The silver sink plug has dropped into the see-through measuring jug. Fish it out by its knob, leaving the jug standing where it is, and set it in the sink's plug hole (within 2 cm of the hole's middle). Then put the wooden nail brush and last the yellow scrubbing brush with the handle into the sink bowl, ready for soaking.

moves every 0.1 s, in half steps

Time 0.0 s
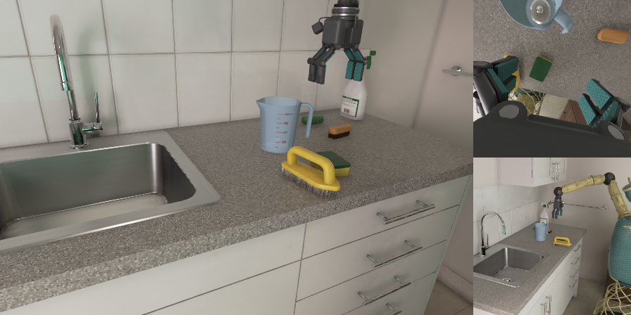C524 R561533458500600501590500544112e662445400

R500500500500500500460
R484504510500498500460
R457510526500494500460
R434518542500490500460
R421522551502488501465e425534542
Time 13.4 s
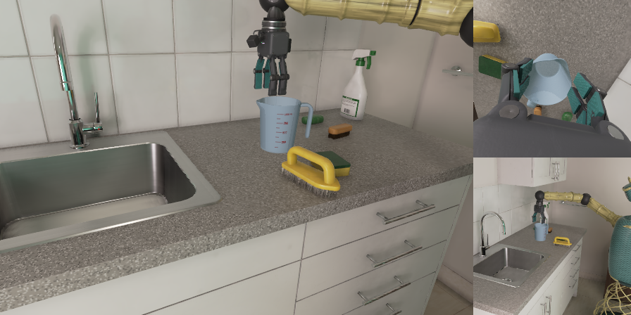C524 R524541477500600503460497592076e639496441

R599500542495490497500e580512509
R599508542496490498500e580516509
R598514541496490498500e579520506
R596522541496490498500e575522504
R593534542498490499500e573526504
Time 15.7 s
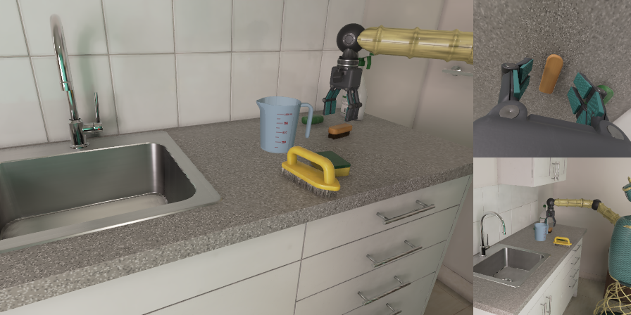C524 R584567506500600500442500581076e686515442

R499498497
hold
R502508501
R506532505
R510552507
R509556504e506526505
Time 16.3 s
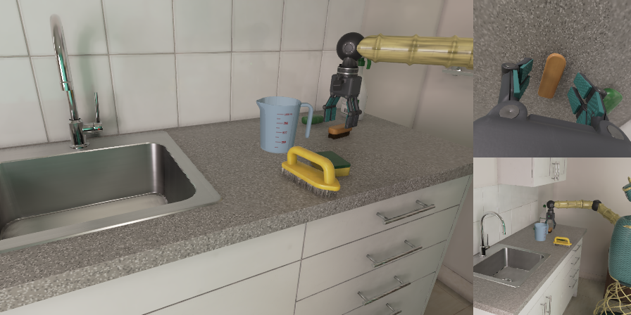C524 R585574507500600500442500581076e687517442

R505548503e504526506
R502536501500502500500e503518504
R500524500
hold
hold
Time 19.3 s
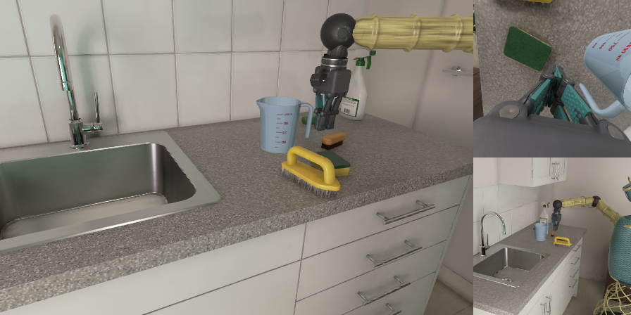C524 R558561458498600502454497589000e679505441

R504500502500498500540
R528504511500494500540
R553510523500488500540
R566514538500484500540e559526492
R563516554500480500526e551534495
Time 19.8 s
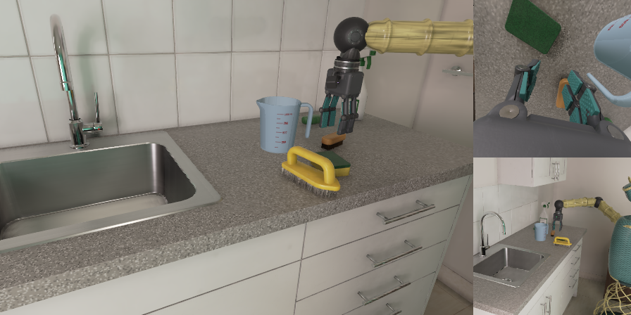C524 R570563465498600502446497584064e687508440

R544520571498478499500
R523518579498478499500
R505514573499482497500
R495510557499486497500
R495506533501492498500e481508509
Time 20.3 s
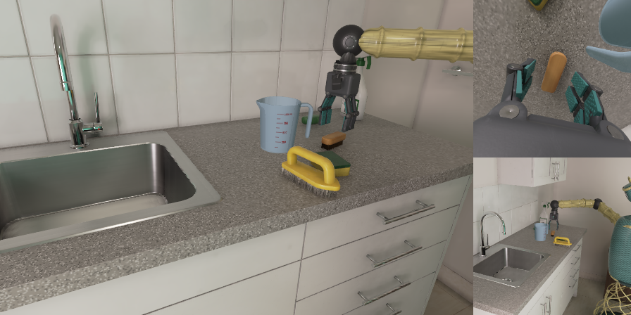C524 R574567483499600500432500573067e688513441

R497502512503496499500
R498500504
hold
hold
hold
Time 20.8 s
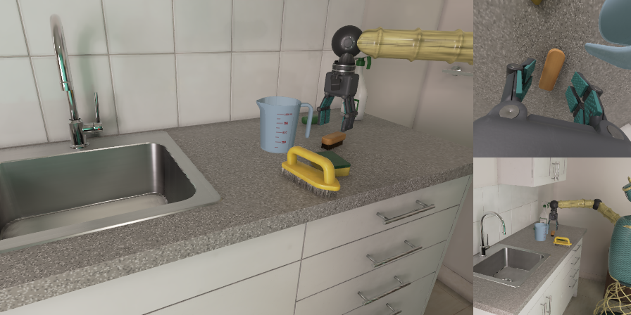C524 R574568484499600501431499573067e687514442

R499522497500502500500
R497546496499504497500
R497554496499504497500
R497546496e499522506
R499534497
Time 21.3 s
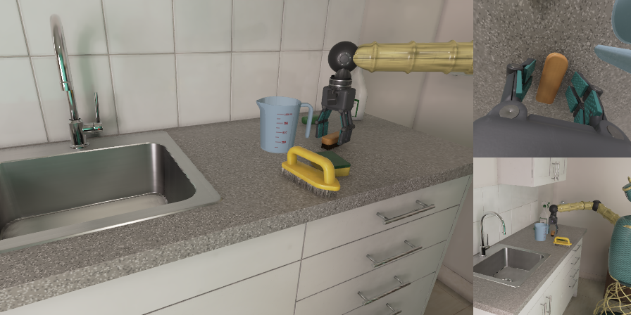C524 R573579483500600500433500574067e687517443

R501526498
R498512499
hold
hold
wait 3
R501500498
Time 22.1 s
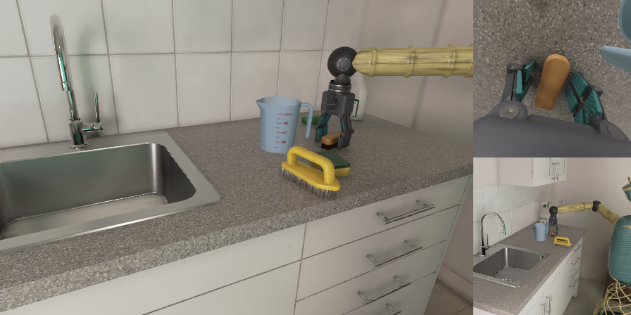C524 R573581484500600500433500574067e687518443

hold
R500500500
hold
R500500500
hold
R500500500500500500460
R498500499500500500460
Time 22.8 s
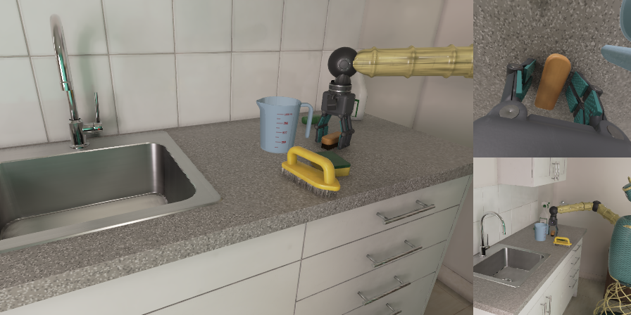C524 R574582484500600500433500574067e687519443

R498498499500500500460
R499498497500500500460
R501500498500500500466
R500500500
R500484491500502500500
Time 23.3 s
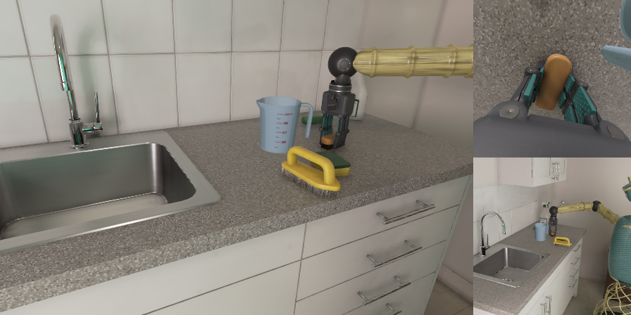C524 R574582484500600500433500574033e687518443

R498456475500506500500e505482494
R492438452501510503500e509476491
R481438427501512503500e507472490
R465448415501514503500e492470494
R446456417499514502500e469470501
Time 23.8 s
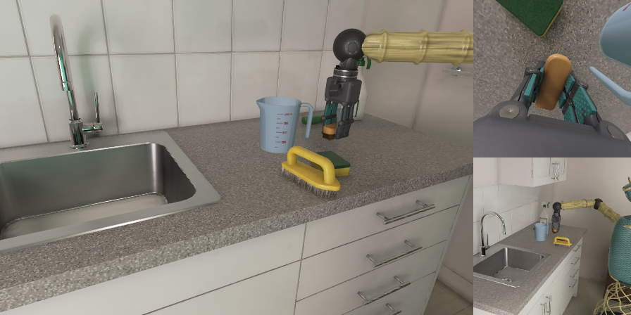C524 R570568469498600502440497580033e688512441

R430460427500514500500e447464504
R417462437500512500500e429464506
R409466444500510500500e419470508
R407472450498510499500e411470507
R402480454498510499500e405472504
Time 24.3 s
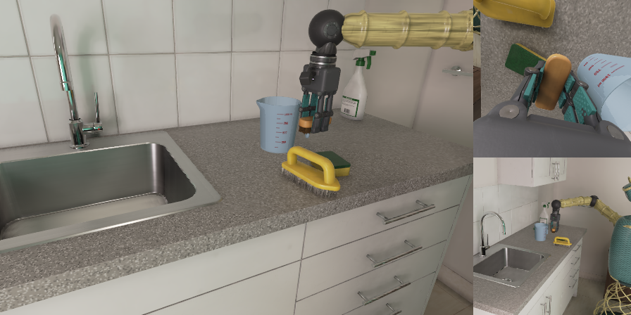C524 R550559453498600502449498586033e668503442

R401486456500508500500e404478501
R399494457500508500500e402484498
R401500458500508500500e401488495
R401506458500506500500e401492493
R400510460500506500500e400496491
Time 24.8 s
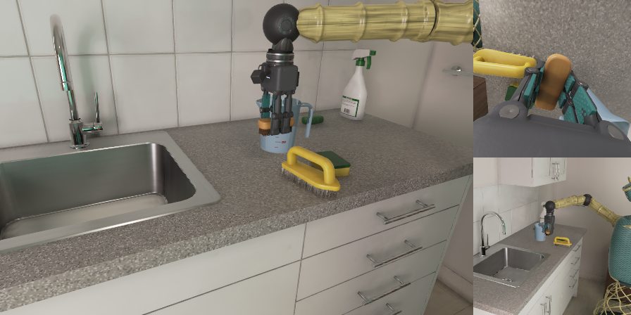C524 R520558440500600501457499590033e641498442

R400516460500508500500e400500486
R400518460502508501500e400502482
R401518458502506501500e399506479
R402518459502506501500e399508475
R401520460502506501500e399510470
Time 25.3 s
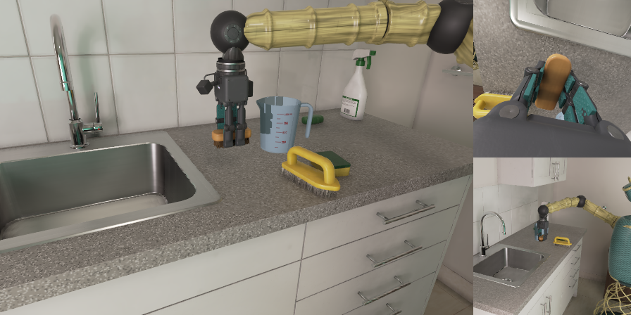C524 R493562429501600501463500593033e612499436

R401520460501506498500e399514466
R401522460501506498500e401518462
R401528460502506501500e402520459
R405536462502508501500e408526457
R409542464502508501500e410534456
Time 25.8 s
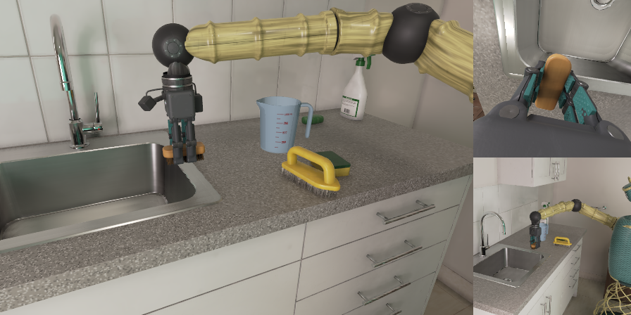C524 R466570418503600501469500595033e584505425

R414556466502506501500e417540456
R422568472501506503500e426546461
R433582477501506503500e437554466
R446592483501506503500e448560474
R459598489501506503500e460560481
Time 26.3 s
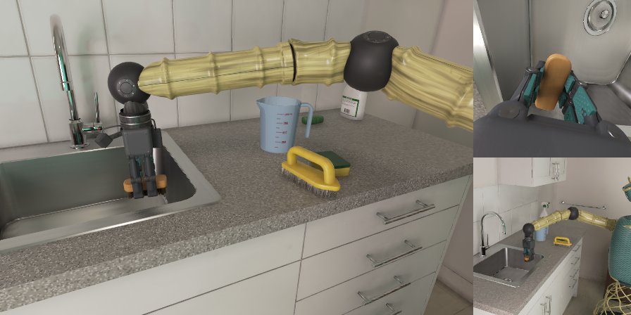C524 R447587411503600500474500597033e564519415

R468604492500506504500e470560488
R476606495500506504500e476562491
R483604499e481564493
R490592498
R496572500501502503500
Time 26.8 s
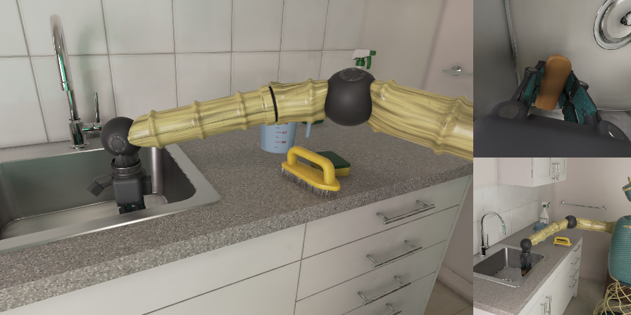C524 R439617409501600500479500598033e556535411

R500548500
R502530501500500500500
R502516501
R500506500
hold
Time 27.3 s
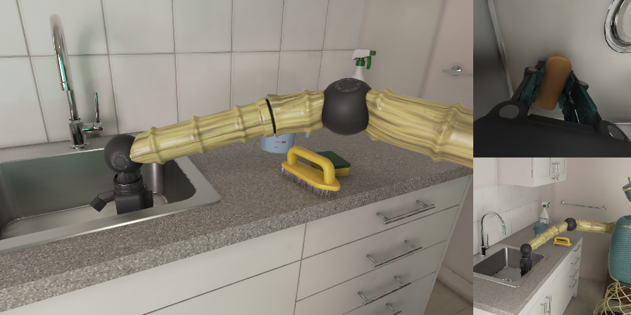C524 R439624409500600500479500598033e556539411

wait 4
R502502501
hold
hold
R500502500501500498532
hold
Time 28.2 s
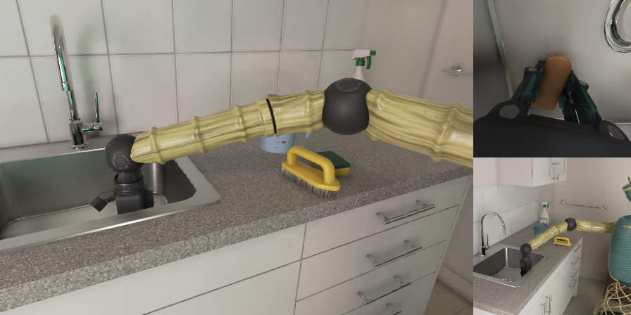C524 R439625409500600500479500598040e556539411

R500500500500500500500
hold
R502480501500502500500e503494504
R504448502500504500500e508472506
R511418505500508500500e516454512
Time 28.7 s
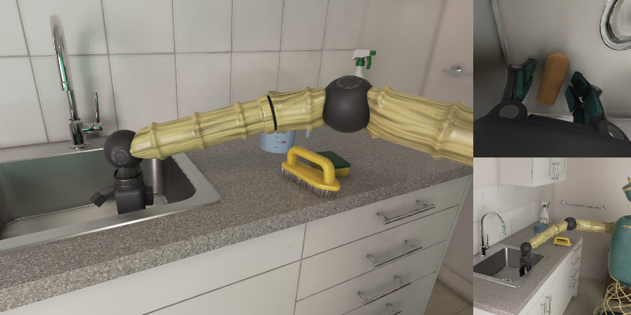C524 R439620409500600500481500598066e557536412

R520402509500514500500e525440516
R527396513501518498500e532434517
R533396513501522498500e536430517
R541398511501526498500e544426519
R552402507503526499500e552428522
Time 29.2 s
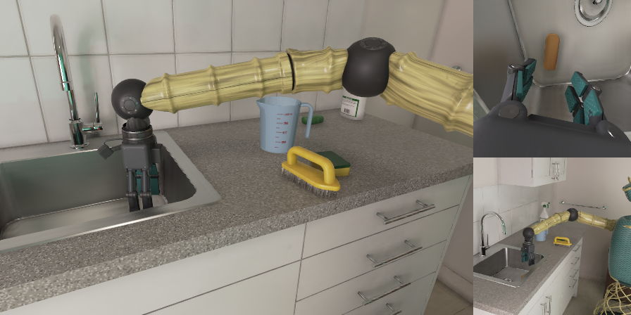C524 R447592412500600501499499600066e566518416

R564410506501526498500e562430527
R575420504500528500500e570432530
R585432507500530500500e582434532
R596448507498530499500e590442534
R602460508498530499500e594452535
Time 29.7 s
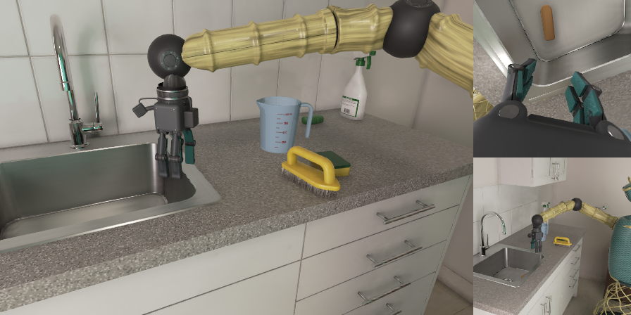C524 R469572413500600502525498597066e587499425

R606470510496530498500e599460533
R609472512496530498500e601462530
R609472513498530499500e601464525
R605472512499530497500e600464518
R606472510499530497500e598468513
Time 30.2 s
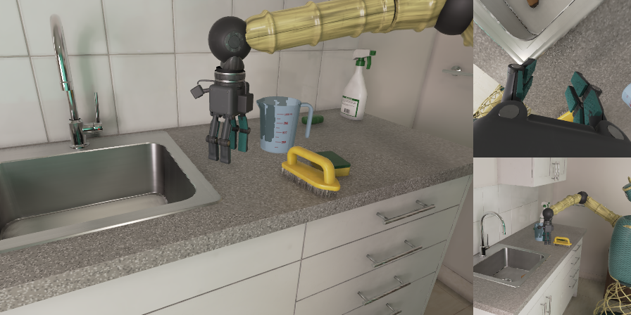C524 R497564416500600501551499586066e615488432

R606470510499530497500e602468508
R609470512498530499500e606470505
R609474512498530499500e606474501
R608480511499530497500e605480498
R599486511497528496500e597486495
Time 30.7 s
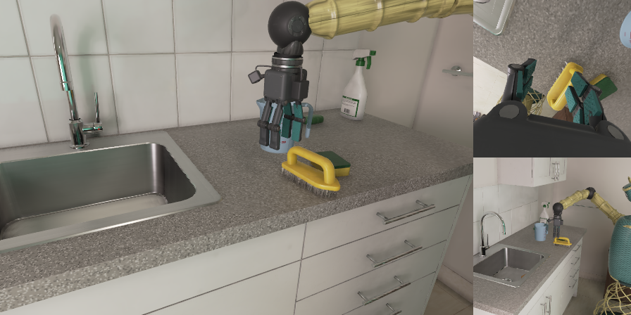C524 R527557419500600501573499568066e645481433

R586488510498524499500e587490494
R563492507498518499500e562496496
R531498504499510497500
R508502502
R500500500
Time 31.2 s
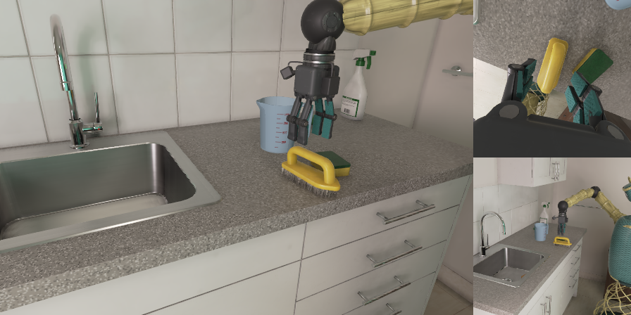C524 R540556421500600500582500558066e658479432

hold
hold
hold
hold
hold
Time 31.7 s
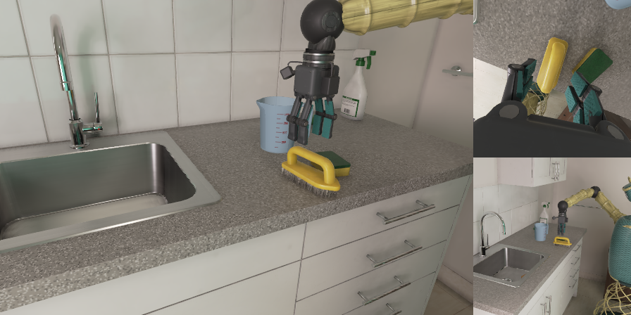C524 R540555421501600500582500557066e658479432

hold
hold
R500524496
R503550493499498502500e499520513
R505558494e499526515
R504550497e497520512
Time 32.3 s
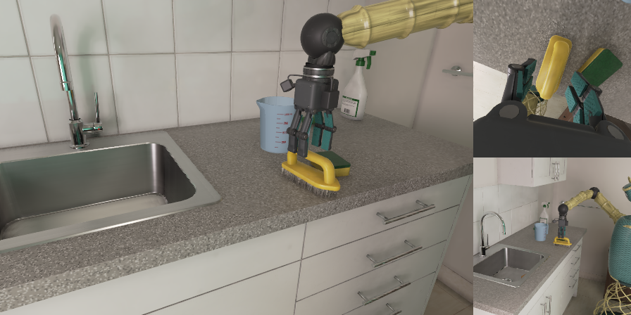C524 R541564420500600500581500558066e658482434

R502538496e497514507
R499526497e497510505
R500514500e498506504
R500504500e499502502
hold
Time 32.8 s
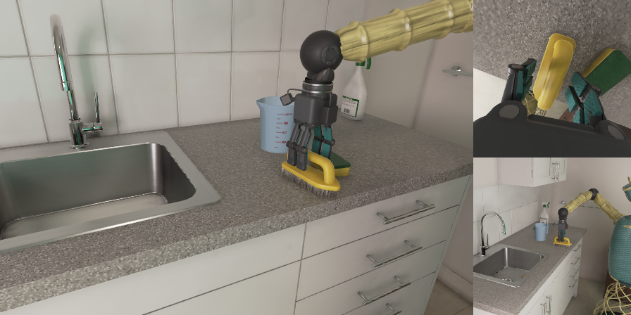C524 R541570419500600500581500558066e657485435

hold
R500500500500498500460
R500500500500498500460
R500500500500500500460
R498498499500500500460
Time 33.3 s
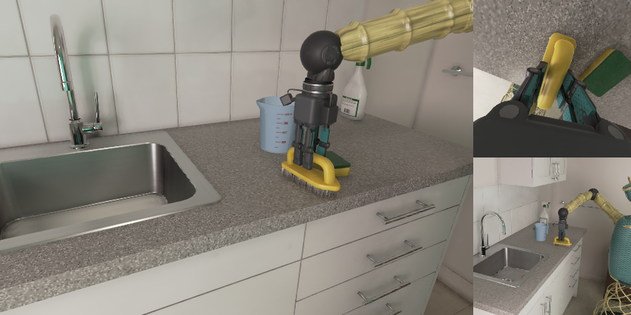C524 R541570419500600500581500559025e657485435

R498500499500500500475
R500500500
hold
hold
R496496498
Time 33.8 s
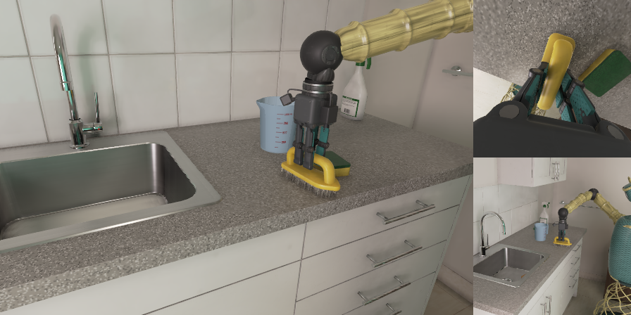C524 R541570419500600500581500559024e657485435

R478476499
R457456497500498500500e466484493
R427462495500494500500e435490494
R402480496502492501500e409498497
R393494498500492500500e398504496
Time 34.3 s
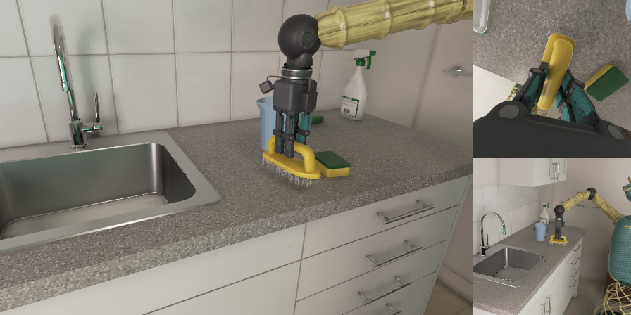C524 R526563419500600500579500562024e643482434

R392496496500492500500e398506492
R392496496501492503500e400510488
R392494496501494503500e403514485
R392494496499494502500e402518483
R392496496499492502500e401522480
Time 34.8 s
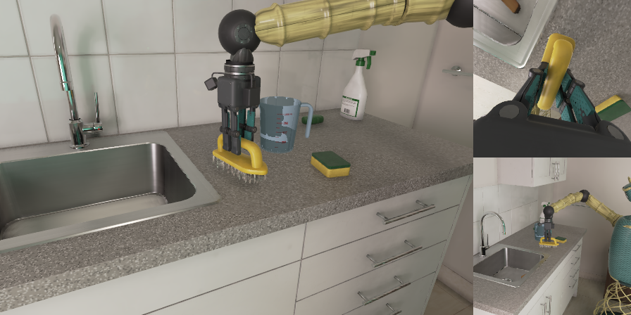C524 R497562418500600498574501567024e615486431

R391498497500492504500e403522476
R392500496500492504500e404526473
R392500496498492504500e403530468
R391504497498492504500e400538464
R391510502498490504500e401544460
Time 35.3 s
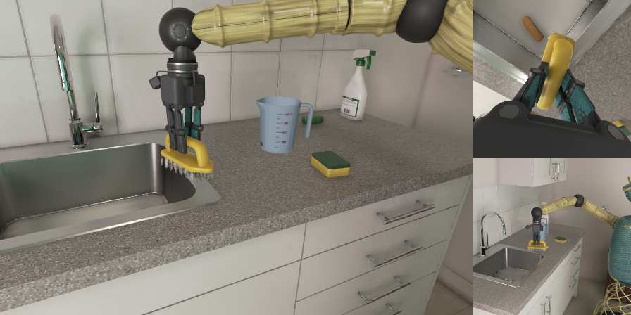C524 R467562417499600496569504572024e588494423

R395520506498488504500e402550459
R407540514502486505500e416554463
R422564521505484504500e427564468
R444582531505484504500e445568481
R461592537505482504500e460566490
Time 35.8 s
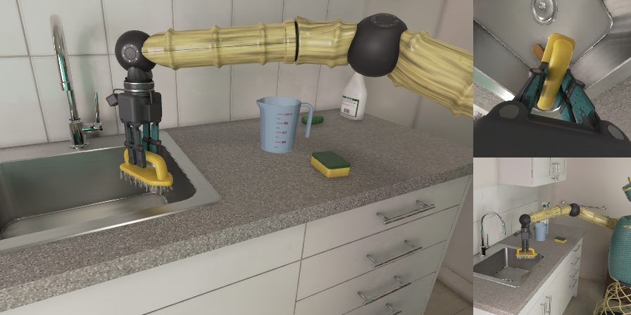C524 R444575421498600496558505581024e565511413

R470596541507482503500e464566492
R472596540507482499500e462570482
R475596539506482496500e458574476
R476596533505484498500
R484582525504488497500
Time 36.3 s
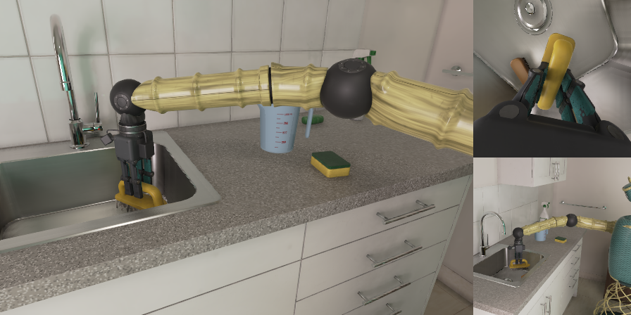C524 R436601431499600499544501590024e554531407

R490564517504492497500
R496542509
R498528504
hold
R502502501
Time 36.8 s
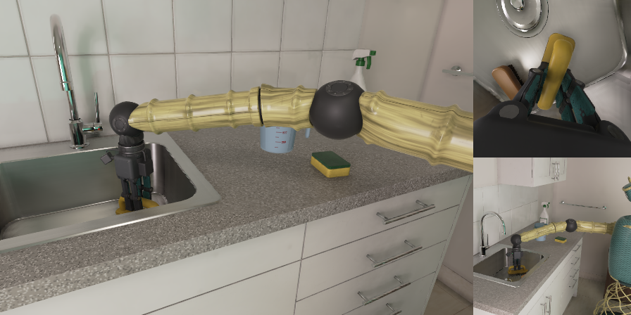C524 R434612434500600500541500591024e549539404

hold
hold
hold
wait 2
R503500499
hold
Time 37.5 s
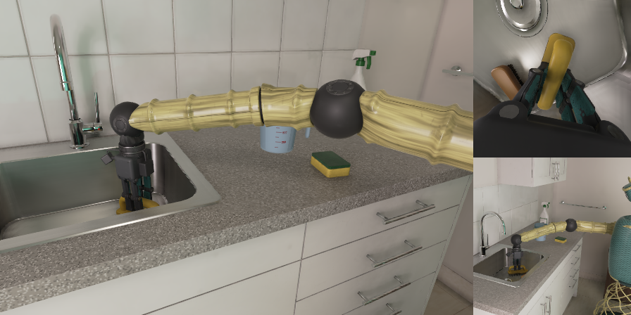C524 R435613434500600500541500591024e550538404

R502498501
hold
hold
R500500500500500500537
hold
hold
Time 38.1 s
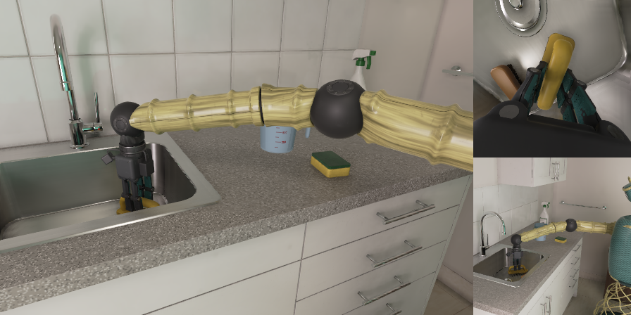C524 R435613434500600500541500591039e550539404

hold
hold
hold
R504482497
R506454492499500502500e515470516
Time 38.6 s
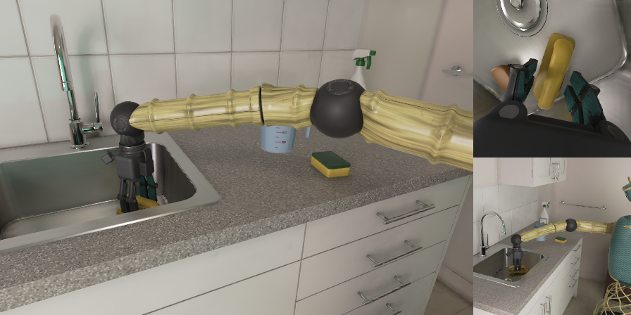C524 R435611434500600500541500591062e550537405

R513428482501500503500e529450527
R522418468500500504500
R526414459
R526414455
R521416450499500497500e523442507
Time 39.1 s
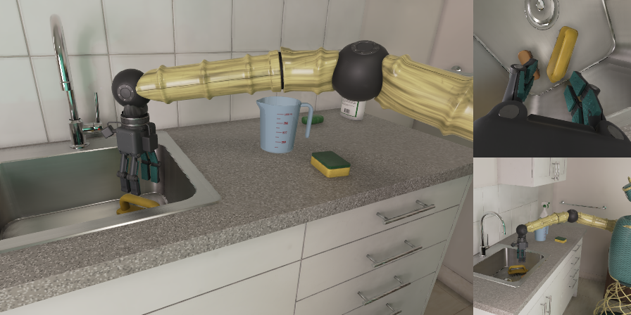C524 R440590425497600501541500591062e561519412

R519416449497500496500
R517426455497500496500
R515440463
R510460474
hold
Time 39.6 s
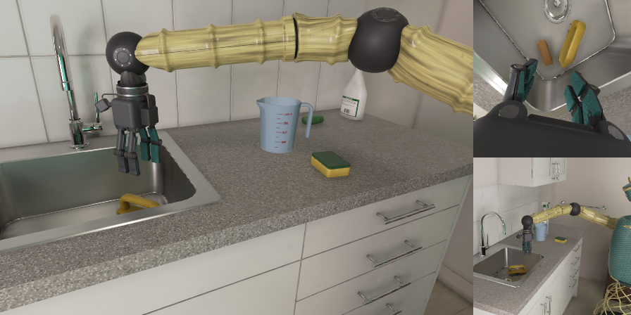C524 R445572414499600501541500591062e565506411

R501498498
hold
hold
hold
hold
